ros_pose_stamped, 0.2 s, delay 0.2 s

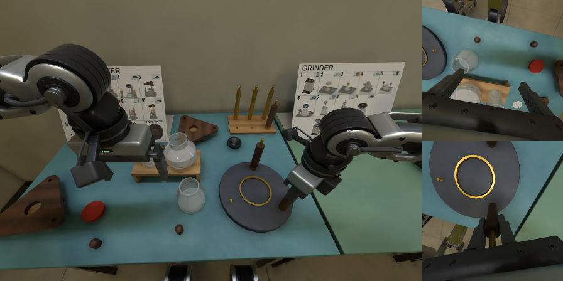R 302 -211 117, 0 0 -100, 59 -81 0, 24. L 301 160 204, 0 0 -100, 0 100 0, 110. Base. Head 0 46. Camera 120 0 495, 69 0 -72, 0 -100 0
right_pose: {position: {x: 0.3022, y: -0.2111, z: 0.1170}, orientation: {x: -0.951, y: -0.309, z: 0.001, w: 0.001}}
right_gripper: {position: 0.0240}
left_pose: {position: {x: 0.3012, y: 0.1603, z: 0.2043}, orientation: {x: -0.001, y: 1.000, z: 0.000, w: 0.000}}
left_gripper: {position: 0.1100}
base: {forward: 0.0000, left: 0.0000, turn_left: 0.000}
head: {pan: 0.000, tilt: 0.803}

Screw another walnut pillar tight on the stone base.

right_pose: {position: {x: 0.3021, y: -0.2111, z: 0.1171}, orientation: {x: -0.995, y: 0.101, z: 0.000, w: 0.001}}
right_gripper: {position: 0.0000}
left_pose: {position: {x: 0.3012, y: 0.1604, z: 0.2042}, orientation: {x: -0.001, y: 1.000, z: 0.000, w: 0.000}}
base: {forward: 0.0000, left: 0.0001, turn_left: 0.000}
head: {pan: 0.000, tilt: 0.804}
